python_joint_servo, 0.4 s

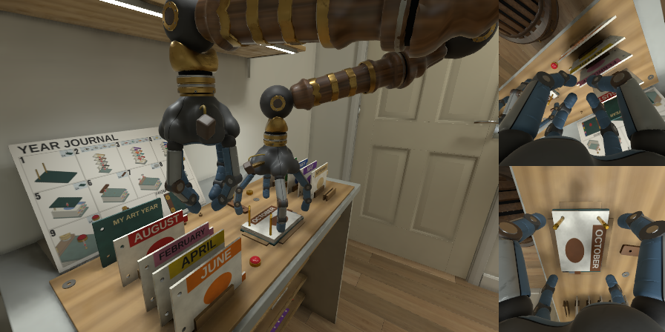R joints -2 15 -37 63 9 -74 81, 553 10 866, 1 0 -100, 70 -71 1, 166, tips 0 -93 179, 93 0 179, 0 92 180, -93 -1 179. L joints -16 1 17 94 0 -95 -83, 550 252 987, 0 0 -100, -16 99 0, 34, tips 0 26 179, 27 0 179, 0 -27 179, -27 0 179. Torso joints 743. Base. Camera 249 504 1168, 59 -75 -30, -79 -61 -1
right.servo_j([-0.035, 0.261, -0.642, 1.096, 0.154, -1.298, 1.411])
right.gripper.move(0.166)
right.move_thumb(0.000, -0.093, 0.179)
right.move_index(0.093, 0.000, 0.179)
right.move_middle(0.000, 0.092, 0.180)
right.move_ring(-0.093, -0.001, 0.179)
left.servo_j([-0.272, 0.025, 0.302, 1.640, -0.007, -1.664, -1.440])
left.gripper.move(0.034)
left.move_thumb(0.000, 0.026, 0.179)
left.move_index(0.027, 0.000, 0.179)
left.move_middle(0.000, -0.027, 0.179)
left.move_ring(-0.027, 0.000, 0.179)
torso.move(0.743)
base.move(0.000, 0.000, 0.000)

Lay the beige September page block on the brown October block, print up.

right.servo_j([-0.004, 0.224, -0.631, 1.239, 0.128, -1.411, 1.395])
right.gripper.move(0.139)
right.move_thumb(0.000, -0.079, 0.179)
right.move_index(0.077, 0.000, 0.179)
right.move_middle(0.000, 0.079, 0.180)
right.move_ring(-0.079, 0.000, 0.179)
left.gripper.move(0.075)
left.move_thumb(0.000, 0.049, 0.179)
left.move_index(0.049, 0.000, 0.179)
left.move_middle(0.000, -0.049, 0.178)
left.move_ring(-0.049, 0.000, 0.179)
